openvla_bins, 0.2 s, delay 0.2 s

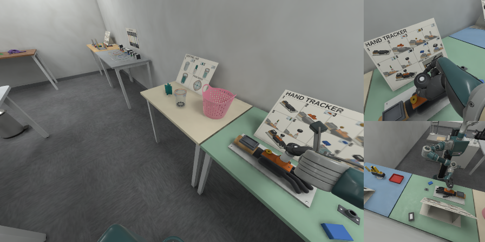R 446 110 473, 9 2 100, 99 6 -9, 31, tips 16 15 124, 15 77 125, 6 45 63, -10 43 56, -22 42 50. Base. Camera 1349, 0 -75 -66

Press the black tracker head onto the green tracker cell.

127 130 130 128 128 128 42 128 128 128 128 128 128 128 128 128 128 128 128 128 128 128 128 128 128
